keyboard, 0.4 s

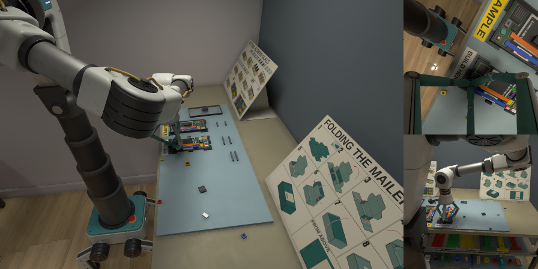R -144 625 713, 0 100 0, 99 0 12, 6, tips 0 -10 167, 9 4 167, -8 4 167. Base. Camera 633, -2 61 79, 100 4 0

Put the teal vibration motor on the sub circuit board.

> f6 x6
